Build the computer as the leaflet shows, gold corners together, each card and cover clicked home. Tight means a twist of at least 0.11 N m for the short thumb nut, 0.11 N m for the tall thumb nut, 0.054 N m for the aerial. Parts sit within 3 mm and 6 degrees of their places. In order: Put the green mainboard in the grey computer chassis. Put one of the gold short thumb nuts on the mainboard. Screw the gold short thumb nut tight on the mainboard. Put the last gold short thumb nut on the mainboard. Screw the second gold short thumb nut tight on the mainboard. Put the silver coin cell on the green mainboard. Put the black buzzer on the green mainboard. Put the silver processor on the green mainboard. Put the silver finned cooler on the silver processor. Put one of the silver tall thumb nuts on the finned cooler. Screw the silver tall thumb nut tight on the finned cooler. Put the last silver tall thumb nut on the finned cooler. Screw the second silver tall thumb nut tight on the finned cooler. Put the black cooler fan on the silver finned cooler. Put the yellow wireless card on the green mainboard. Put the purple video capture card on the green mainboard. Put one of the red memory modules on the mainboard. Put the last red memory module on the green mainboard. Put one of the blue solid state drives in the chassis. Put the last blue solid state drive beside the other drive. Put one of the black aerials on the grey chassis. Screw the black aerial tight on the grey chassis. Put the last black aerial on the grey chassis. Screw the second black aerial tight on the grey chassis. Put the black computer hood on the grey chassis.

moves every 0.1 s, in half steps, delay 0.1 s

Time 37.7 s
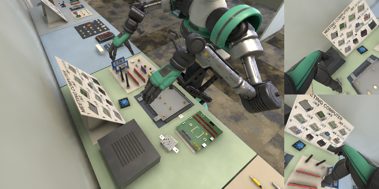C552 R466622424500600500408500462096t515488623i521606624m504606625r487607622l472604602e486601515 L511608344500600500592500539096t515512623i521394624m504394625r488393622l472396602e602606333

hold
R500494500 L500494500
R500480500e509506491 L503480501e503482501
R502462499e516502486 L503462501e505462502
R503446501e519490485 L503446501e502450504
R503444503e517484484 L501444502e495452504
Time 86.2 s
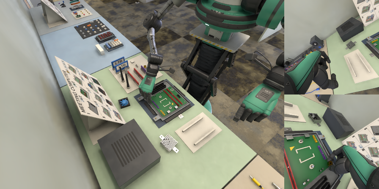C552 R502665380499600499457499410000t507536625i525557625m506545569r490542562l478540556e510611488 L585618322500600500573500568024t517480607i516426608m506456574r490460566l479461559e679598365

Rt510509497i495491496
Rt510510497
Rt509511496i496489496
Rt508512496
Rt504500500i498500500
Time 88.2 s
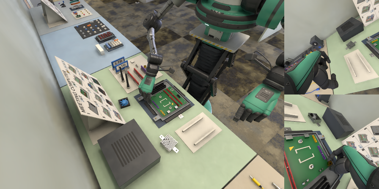C552 R501665380498600499457499410000t507537625i525557626m506545569r490542562l478540556e510611488 L585618322500600500573500568024t517480607i516426608m506456574r490460566l479461559e679598365

Ri495490496
Rt510509497i496489496
Rt509510497
hold
Rt503498500i499501500
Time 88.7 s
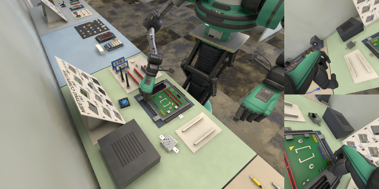C552 R501665381499600499457499410004t514533625i517560626m506545569r490542562l478540556e510611488 L585618322500600500573500568024t517480607i516426608m506456574r490460566l479461559e679598365

Rt503495500i499504500
Rt502495500
Rt497497500i503502500
Rt491501500i509499500
Rt488505500i512496500
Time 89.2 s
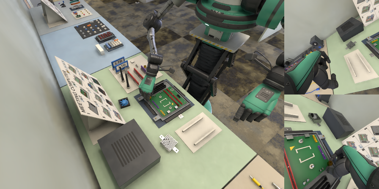C552 R502665380499600499457499410011t516528625i516563626m506545569r490542562l478540556e510611488 L585618322500600500573500568024t517480607i516426608m506456574r490460566l479461559e679598365

Rt490507499i509494499
Rt497508500i503493499
Rt504510499i497491498
Rt509511499i495489497
Rt509506499i495491497
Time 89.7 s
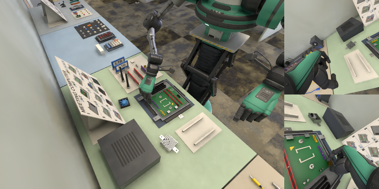C552 R502665380499600499457499410000t505537625i527556625m506545569r490542562l478540556e510611488 L585618322500600500573500568024t517480607i516426608m506456574r490460566l479461559e679598365

Rt509506499
Ri495492497
Rt509507498
Rt510508497i495491496
Rt510509497i495491496
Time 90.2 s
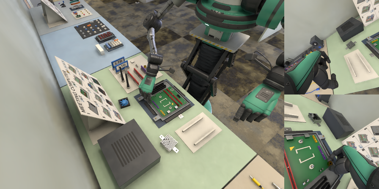C552 R502665380499600499457499410001t508535625i523557626m506545569r490542562l478540556e510611488 L585618322500600500573500568024t517480607i516426608m506456574r490460566l479461559e679598365

Rt510510497
Ri497489496
Rt507512496
Rt503500499i498500499
Rt503497500i500503500
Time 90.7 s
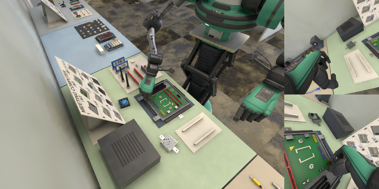C552 R501665381498600499457499410005t514532625i516559626m506545569r490542562l478540556e510611488 L585618322500600500573500568024t517480607i516426608m506456574r490460566l479461559e679598365

Rt503496500i500504500
Rt499497500i501503500
Rt493499500i506501500
Rt488503500i511497500
R500500500t488506500i512495500
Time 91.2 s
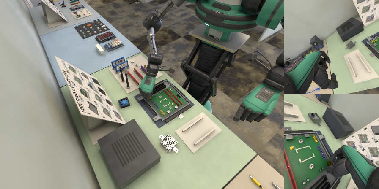C552 R502665381499600499457499410011t514528625i518563626m506545569r490542562l478540556e510611488 L585618322500600500573500568024t517480607i516426608m506456574r490460566l479461559e679598365

Rt494507499i506494499
Rt502509499i499492498
Rt508511498i495489497
Rt508511499i494489497
Rt509506499i496491497
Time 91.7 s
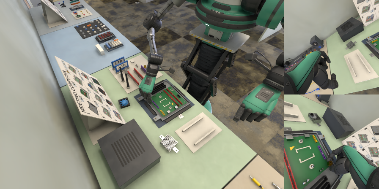C552 R502665380499600499457499410000t506537624i527556625m506545569r490542562l478540556e510611488 L585618322500600500573500568024t517480607i516426608m506456574r490460566l479461559e679598365

Ri496492497
Rt510507498i496492496
Ri495492496
Rt510508497i495491496
Rt510509497i495490496
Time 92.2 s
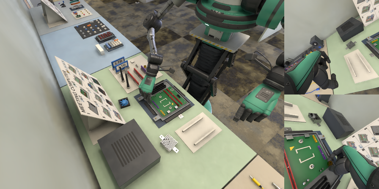C552 R502665380499600499457499410001t508535625i523557625m506545569r490542562l478540556e510611488 L585618322500600500573500568024t517480607i516426608m506456574r490460566l479461559e679598365

Rt510510496
Ri498489496
Rt507512496
Rt503498500i499502500
Rt503495500i499505500
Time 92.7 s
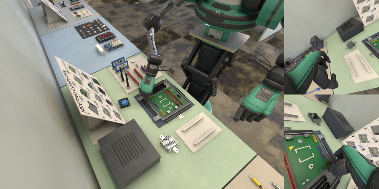C552 R501665381498600499457499410004t515533624i516559625m506545569r490542562l478540556e510611488 L585618322500600500573500568024t517480607i516426608m506456574r490460566l479461559e679598365

Rt501495500i500504500
Rt496498500i505502500
Rt490502500i510499500
Rt487505500i512496500
Rt491507500i508494500
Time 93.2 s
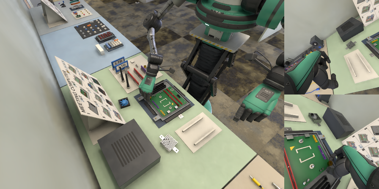C552 R502665381499600499457499410010t512528625i521563625m506545569r490542562l478540556e510611488 L585618322500600500573500568024t517480607i516426608m506456574r490460566l479461559e679598365

Rt499508500i502492499
Rt506511499i496490498
Rt509511498i494488496
Rt509507499i495491497
Rt509506499
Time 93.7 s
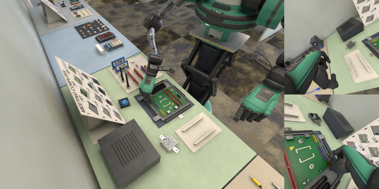C552 R502665380499600499457499410000t505537625i526556625m506545569r490542562l478540556e510611488 L585618322500600500573500568024t517480607i516426608m506456574r490460566l479461559e679598365

Rt510506499i496491497
Rt510507498i495491496
Rt510508497i494491496
Rt510509497
Ri496489496
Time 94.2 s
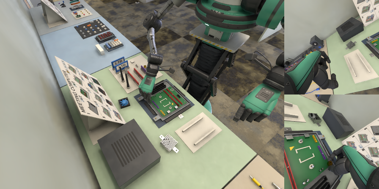C552 R501665380499600499457499410002t510534625i522558626m506545569r490542562l478540556e510611488 L585618322500600500573500568024t517480607i516426608m506456574r490460566l479461559e679598365

Rt508511496
hold
Rt503499500i498501500
Rt503496500i498504500
Rt503495500
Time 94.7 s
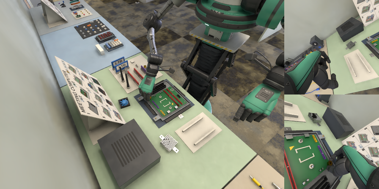C552 R501665381498600499457499410005t515532625i517560626m506545569r490542562l478540556e510611488 L585618322500600500573500568024t517480607i516426608m506456574r490460566l479461559e679598365

Rt498497499i502503499
Rt492500500i508500500
Rt488504500i512497500
Rt489506500i511495500
R500500500t495508500i504493499
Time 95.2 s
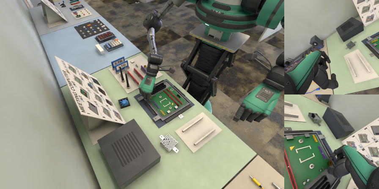C552 R502665381498600499457499410010t509529625i523563626m506545569r490542562l478540556e510611488 L585618322500600500573500568024t517480607i516426608m506456574r490460566l479461559e679598365

Rt503510499i498491498
Rt508512499i494488497
Rt510507499i495491497
hold
Rt509506499i496492497
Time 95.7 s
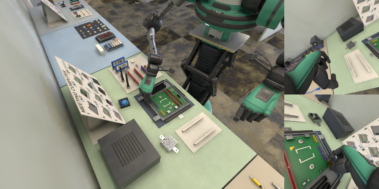C552 R502665380499600499457499410000t506538625i526556625m506545569r490542562l478540556e511611488 L585618322500600500573500568024t517480607i516426608m506456574r490460566l479461559e679598365

Rt509507498i495492497
Rt510507497i495491496
Rt510508497i495491496
Rt509510497
Rt509511497i497489496
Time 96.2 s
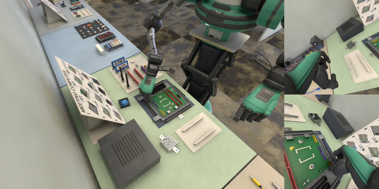C552 R502665380499600499457499410003t511534625i520558626m506545569r490542562l478540556e510611488 L585618322500600500573500568024t517480607i516426608m506456574r490460566l479461559e679598365

Ri499489496
Rt504500500i498500500
Rt503497500i499503500
Rt503496500i499504500
Rt500497499i501503499
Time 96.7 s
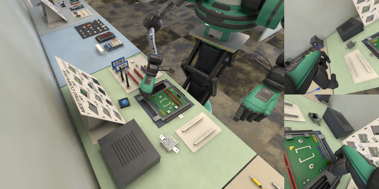C552 R501665381498600499457499410007t516531625i515561626m506545569r490542562l478540556e510611488 L585618322500600500573500568024t517480607i516426608m506456574r490460566l479461559e679598365

Rt494499499i506502499
Rt489502500i511498500
Rt487505500i511495500
Rt493507500i507494500
Rt500509499i500492499
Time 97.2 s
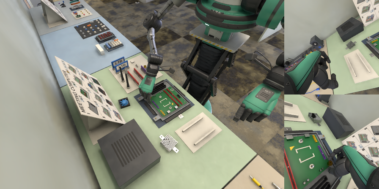C552 R502665381499600499457499410008t506530625i526561625m506545569r490542562l478540556e511611488 L585618322500600500573500568024t517480607i516426608m506456574r490460566l479461559e679598365

Rt507511499i496490498
Rt508511499i494488497
Rt509506499i495491497
Ri496492497
Rt510507498i496492496
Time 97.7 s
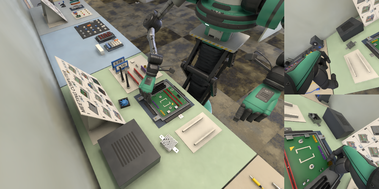C552 R502665380499600499457499410000t506537625i525556626m506545569r490542562l478540556e510611488 L585618322500600500573500568024t517480607i516426608m506456574r490460566l479461559e679598365

Ri496492496
Rt510508497i495491496
Rt510509497i495491496
Rt510510496i496490496
hold
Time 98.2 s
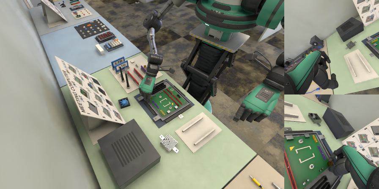C552 R502665380499600499457499410003t510533625i520559626m506545569r490542562l478540556e510611488 L585618322500600500573500568024t517480607i516426608m506456574r490460566l479461559e679598365

Rt508512496
Rt503498500i499501500
Rt503495500i499504500
Rt502495500i499504500
Rt497498500i503503500
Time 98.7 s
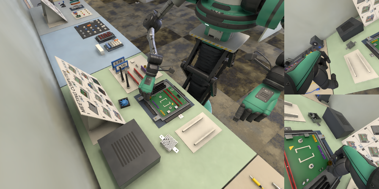C552 R501665381498600499457499410007t516530625i516561626m506545569r490542562l478540556e510611488 L585618322500600500573500568024t517480607i516426608m506456574r490460566l479461559e679598365

Rt491501500i509500500
Rt487505500i512496500
Rt490507500i509494500
Rt497508500i503491499
Rt504510499i496487497
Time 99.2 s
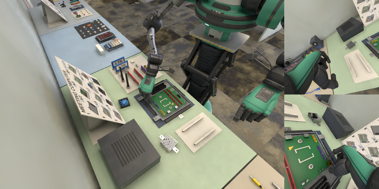C552 R501665380498600499456499410007t504532625i528563626m506545569r490542562l478540556e510611488 L585618322500600500573500568024t517480607i516426608m506456574r490460566l479461559e679598365

Rt508511498i493484495
Rt510506499i494486496
Ri495488496
Ri496490496
Rt507503499i496490496
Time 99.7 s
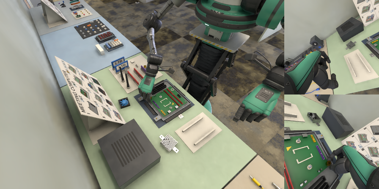C552 R501665380498600499456498410000t509540624i525558626m506545569r490542562l478540556e510611488 L585618322500600500573500568024t517480607i516426608m506456574r490460566l479461559e679598365

Rt508504498i496490496
Ri496490496
Rt509506498i496490496
Ri497490496
Rt509507497
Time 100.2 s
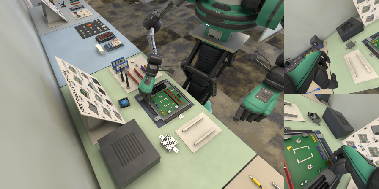C552 R501665380498600499456499410000t511538624i519558626m506545569r490542562l478540556e510611488 L585618322500600500573500568024t517480607i516426608m506456574r490460566l479461559e679598365

Rt505506498i500491497
R508498498500500500500t504499500i500499499
Rt504491501i499506500
Rt504490501i499508500
Ri499506501
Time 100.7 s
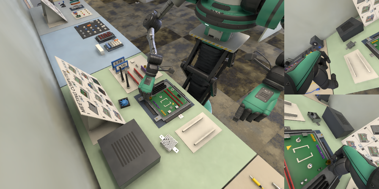C552 R501665381498600500456499410001t514535624i516558625m506545569r490542562l478540556e510611488 L585618322500600500573500568024t517480607i516426608m506456574r490460566l479461559e679598365

hold
Rt500499500
Rt499499500
Rt499500500m500500501
Rt498500500i500501500m500499504r500500502l500500501
Rl501499503
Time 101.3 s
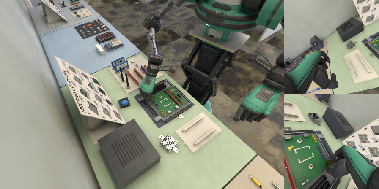C552 R502665381498600499456499410011t516528624i515564626m506545570r490542562l478540556e511611488 L585618322500600500573500568024t517480607i516426608m506456574r490460566l479461559e679598365

Ri500502500m500499504
R498490501i500501500m500500502r499499502
R498480501m500500501
R500476500r500499501
R502478499r500499501
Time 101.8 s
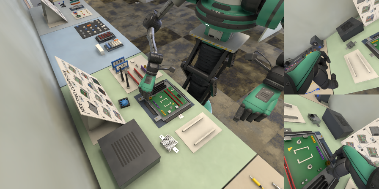C552 R501662381498600499456499410012t515528624i515566626m507544574r490541565l479539559e510611488 L585618322500600500573500568024t517480607i516426608m506456574r490460566l479461559e679598365

R500484500
hold
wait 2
Rt500499500i500501500
Rt500492502i499510502
Rt500478502i499524501
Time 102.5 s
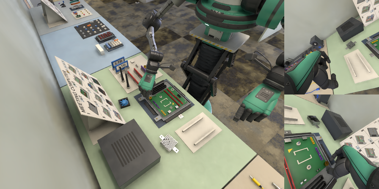C552 R501660381498600499456499410013t515527624i515567626m507544574r490540566l479539559e509610489 L585618322500600500573500568024t517480607i516426608m506456574r490460566l479461559e679598365

Rt500467500i500533499
Rt500469497i501529496
Rt500480496
hold
hold
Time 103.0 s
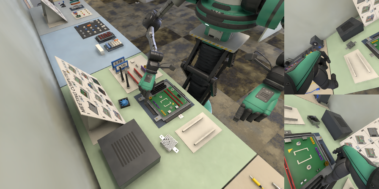C552 R501660381498600499456499410069t515490624i515603625m507544574r490540566l479539559e509610489 L585618322500600500573500568024t517480607i516426608m506456574r490460566l479461559e679598365

hold
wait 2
R502500499500494500500t500509502i500496501
R501500497500486500500t500515502i500490501
R499500498499484498500t500515499i499489500
R497498499499484498500t500512495i500492499
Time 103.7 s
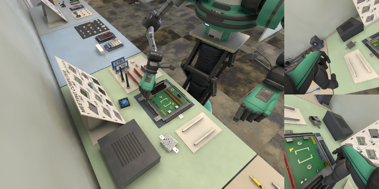C552 R502660380498600499461499408060t515495624i515598626m507544574r490540566l479539559e509610489 L585618322500600500573500568024t517480607i516426608m506456574r490460566l479461559e679598365

R500500500499484498500t500510488i500492490
R502500499499484498500t501511484i501488483
R502500499499484498500t501510487i501490484
R499498498500484500500t501512493i501490491
R500498500500490500500t501510498i501490498
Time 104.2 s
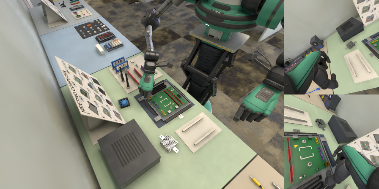C552 R502660380500600499474499403031t516515609i516578610m507544574r490540566l479539559e507608489 L585618322500600500573500568024t517480607i516426608m506456574r490460566l479461559e679598365

R500500500t500504499i500494499
Ri501495500
Rt500499500
hold
Rt501502500
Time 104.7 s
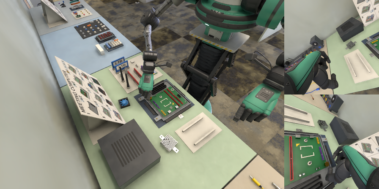C552 R502660380500600499478499402018t516523606i517568608m507544574r490540566l479539559e506607489 L585618322500600500573500568024t517480607i516426608m506456574r490460566l479461559e679598365

Rt500502499i500497499m500500499
Rt500502500i500499500m500499500
R500506500t500501500i500499500
R501512502t500501500i500501500m500500501
R501516502t500501500
R500514500
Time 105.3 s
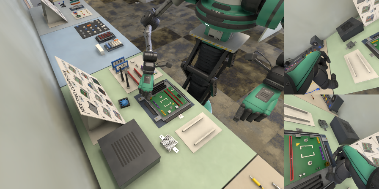C552 R502661380500600499478499402014t517526606i517567608m507543574r490540566l479539559e507607489 L585618322500600500573500568024t517480607i516426608m506456574r490460566l479461559e679598365

R500514500
R500514500
hold
hold
hold
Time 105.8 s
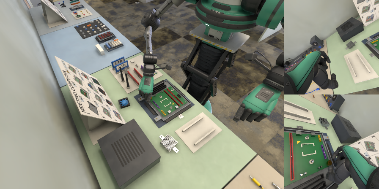C552 R502665380500600499478499402014t517526606i517567607m507544575r490540566l479539559e508608489 L585618322500600500573500568024t517480607i516426608m506456574r490460566l479461559e679598365

hold
R500500500
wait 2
R504508498500498500500
R508516498
R508514498
hold
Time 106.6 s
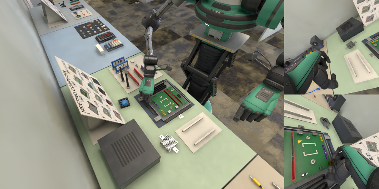C552 R503667380500600499479499402014t517526606i517567607m507544575r490540566l479539559e508609488 L585618322500600500573500568024t517480607i516426608m506456574r490460566l479461559e679598365

hold
Rt500503500i500498500
Rt500505500i500495500
hold
Ri501495500
R500500500t501502500i501495500
Ri501495500
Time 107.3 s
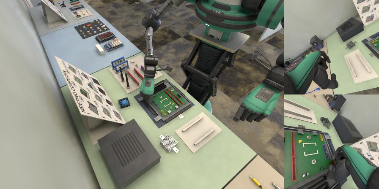C552 R503667380500600499479499402007t517531606i518562608m507544575r490540566l479539559e509609488 L585618322500600500573500568024t517480607i516426608m506456574r490460566l479461559e679598365

Rt500498500i500499500
Rt501506497i501494496m500500498r500500499l500500499
Rt501514493i502487492m500500497r500500497l500500497
Rt502519490i503482488m500500497
Ri504482488m500500497r500500497
Rt502516491i504483490m500500497r500500497l501501498
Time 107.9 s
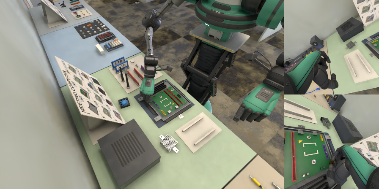C552 R503667380500600499479499402005t517532606i519560608m507544572r490540563l479539557e509609488 L585618322500600500573500568024t517480607i516426608m506456574r490460566l479461559e679598365

Rt502512494i502487493m500500497l501501498
Rt502510495i502488494m500500497r500500497l501501498
Rt502509495i502489494m500500497l500500498
Rt502510495i501489494m500500497r500501497l500500498
Rt502512494i502487493m500500497l500500498
